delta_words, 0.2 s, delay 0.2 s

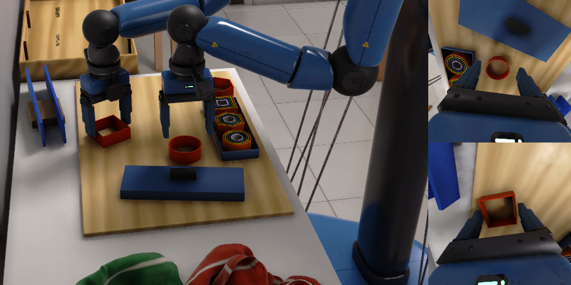R -218 780 1313, 0 100 0, 78 0 62, 78. L -42 728 1212, 0 100 0, -98 0 -19, 78. Base. Camera 1550, 1 53 85, 100 -2 0

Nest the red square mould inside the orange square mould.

R up 1 close 14 L right 0 tipaway 0 B500500500
